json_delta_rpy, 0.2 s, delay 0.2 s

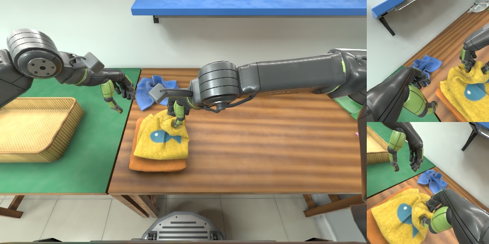R 394 26 125, -10 19 -98, 94 35 -3, 15, tips 15 32 124, 21 63 125, 4 62 125, -12 57 122, -28 59 109. L 439 177 154, -10 -19 -98, -94 34 3, 46, tips 15 -16 124, 21 -77 125, 4 -77 126, -12 -78 121, -28 -79 110. Base. Head 0 52. Camera 98 1 489, 62 0 -78, 0 -100 0

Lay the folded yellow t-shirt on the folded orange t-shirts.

{"right": {"position": {"x": 6.8, "y": 1.6, "z": -12.5}}}
